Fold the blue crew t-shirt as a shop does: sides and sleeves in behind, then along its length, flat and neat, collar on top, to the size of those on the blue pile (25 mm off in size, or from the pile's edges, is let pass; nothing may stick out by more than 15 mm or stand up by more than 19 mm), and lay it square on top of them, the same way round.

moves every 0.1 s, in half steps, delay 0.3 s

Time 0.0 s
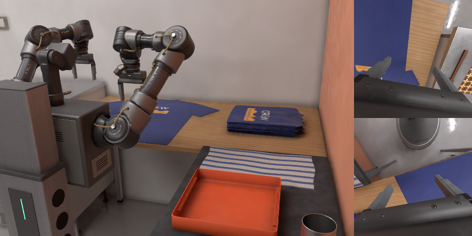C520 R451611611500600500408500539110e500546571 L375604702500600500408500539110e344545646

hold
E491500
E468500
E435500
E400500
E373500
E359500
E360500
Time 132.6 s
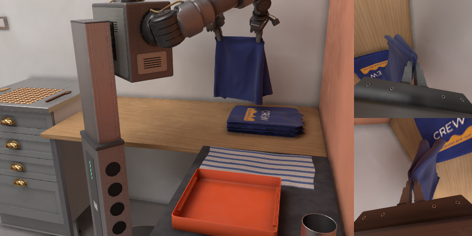C520 R600561676513584552445550433007e573499583 L559561710532587538556450566007e484480714

B500500440
B500500451
L497500503 B500500462
R498500506 L496500505 B500500473
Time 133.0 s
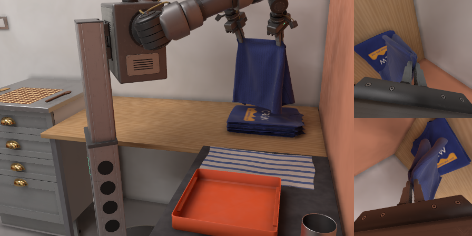C520 R615560637525584548430550449007e566499550 L583561680540587530570450552007e514480699

B500500486
R498500506 L498498506
hold
hold
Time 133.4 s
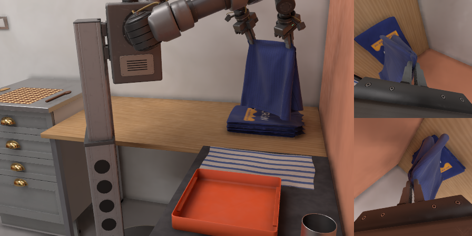C520 R617561623529584546426550455007e562499541 L589561669542587527574450546007e522480694

hold
L499500497
hold
hold
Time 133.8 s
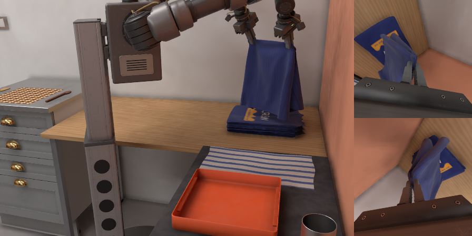C520 R617561624529584546426550455007e562499540 L589561669542587526574450546007e522480693

hold
hold
hold
hold
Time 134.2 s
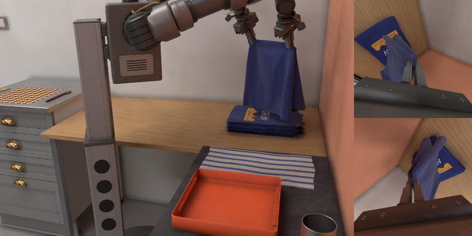C520 R617561623529584546426550455007e562499540 L589561669542587526574450546007e522480694

hold
hold
hold
hold
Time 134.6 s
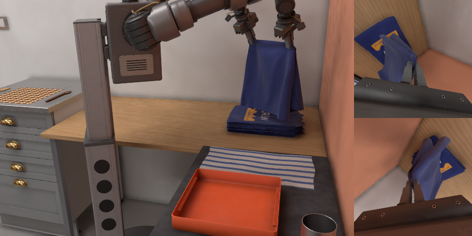C520 R617561623529584546426550455007e562499540 L589561669542587526574450546007e522480694

hold
hold
hold
hold
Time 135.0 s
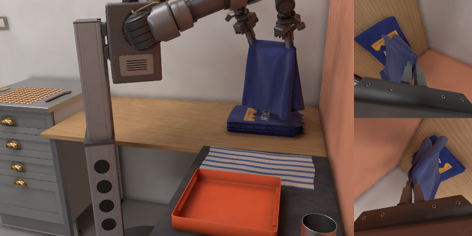C520 R617561623529584546426550455007e562499540 L589561669542587526574450546007e522480694

hold
hold
hold
hold
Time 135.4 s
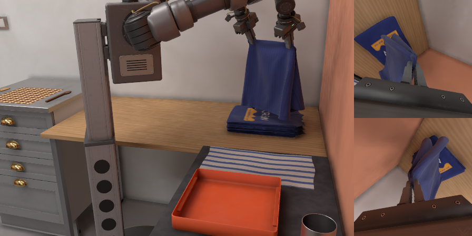C520 R617561623529584546426550455007e562499540 L589561669542587526574450546007e522480694

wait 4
R500498500 L502498501
R503498499503500499500 L506498500501502498500
R503496497503502497500 L510498501501504496500
R504498495503504497500 L513498500503504497500
R505496498503506497500 L515496501503506497500
R507498498503506497500 L516496501503506497500
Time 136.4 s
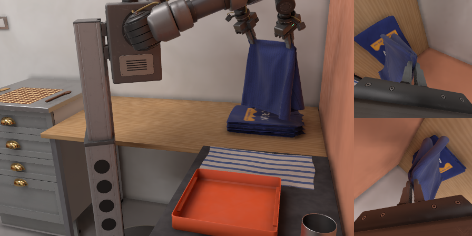C520 R618560623529584546426551455007e562499540 L590561669543586526574449545007e522480693

R508496496504508495500 L520496505502508494500
R508496496502508494500 L522496503504508495500
R510496495504510495500 L524496504505508493500
R510496495505510493500 L527496501505510493500
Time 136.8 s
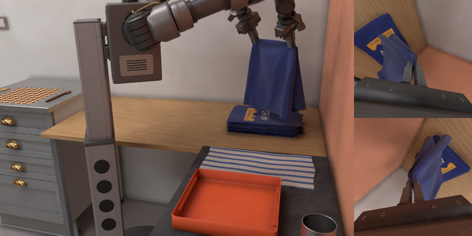C520 R619560623533582547426553459007e562500538 L593560670546585526574447541007e522481693

R511494493505510493500 L531496502505512493500
R513494494505512493500 L533494503505512491500
R513494494505514491500 L536494506503512491500
R513496494503514491500 L536494506503512491500
